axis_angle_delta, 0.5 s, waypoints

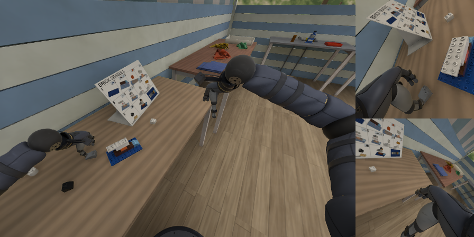R 548 -195 242, 0 0 -100, 100 0 0, 96, tips 15 -12 123, 21 106 124, 4 106 125, -13 107 122, -28 104 102. L 523 377 60, 1 14 -99, -100 3 0, 44, tips 15 -17 124, 24 -76 125, 6 -76 125, -10 -40 66, -22 -39 59. Base. Camera 133 -9 562, 74 -8 -67, -11 -99 0

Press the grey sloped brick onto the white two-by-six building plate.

right position: 0.0 0.0 0.0
left position: 0.2 0.0 0.0; rotation: -0.50 -0.04 0.86 15.0; thumb: 0.0 -0.1 0.0; index: 0.0 -0.1 0.0; middle: 0.0 0.0 0.0; ring: 0.0 0.0 0.0; little: 0.0 0.0 0.0
base: 0.0 0.0 0.0
